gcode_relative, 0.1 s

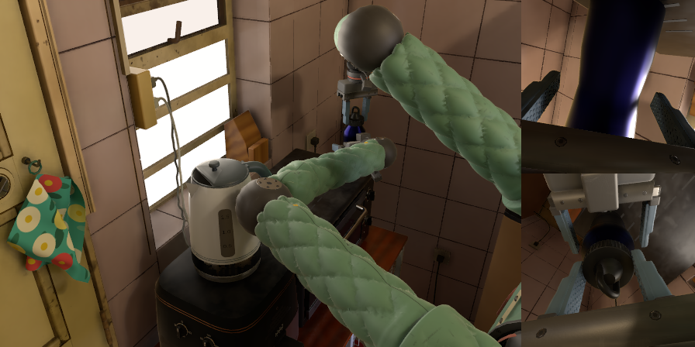R 732 -544 212, 0 0 -100, 54 84 0, 52. L 736 -546 118, 72 -60 -34, 64 77 0, 104. Camera 109 688 800, 55 -67 -50, -79 -62 -3

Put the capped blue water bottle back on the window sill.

T1 G91 G1 X0.6 Y0.2 Z0.7 A0.0 B0.0 C0.0 S42.6
T2 G91 G1 X-6.2 Y5.4 Z1.2 A0.0 B0.0 C0.0 S110.0
